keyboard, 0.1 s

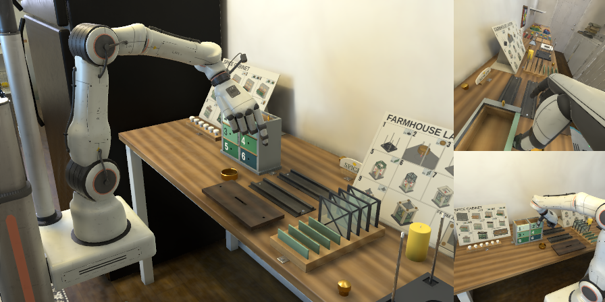R 80 531 1401, 29 94 19, 43 5 -90, 75, tips 21 1 177, 22 132 178, 9 62 105, -14 58 94, -30 56 85. Base. Camera 694, -1 39 92, 100 2 0

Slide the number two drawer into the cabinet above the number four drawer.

> a1 s1 x1 thumb 0 2 0 index 0 -2 0
